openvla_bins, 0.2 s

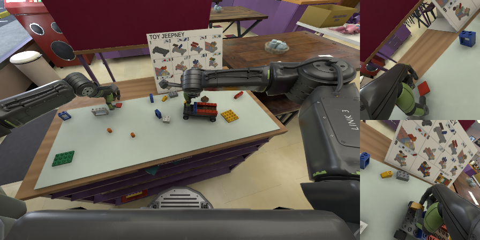R 42 -87 595, 3 59 80, 11 -80 59, 4, tips 18 33 106, 18 59 108, 6 45 63, -10 43 56, -22 42 51. L -334 -85 638, 0 62 79, -1 79 -62, 29, tips 16 -17 107, 16 -77 108, 6 -44 74, -10 -40 66, -22 -39 60. Base. Head 0 52. Camera 476, 0 -61 -79

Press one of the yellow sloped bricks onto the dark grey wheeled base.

128 128 128 128 128 128 0 128 128 128 128 128 128 128 128 128 128 128 128 128 128 128 128 128 128 128 128 128 78 128 128 128 128 128 128 128 128 128 128 128 128 128 128 128 128 128 128 128 128
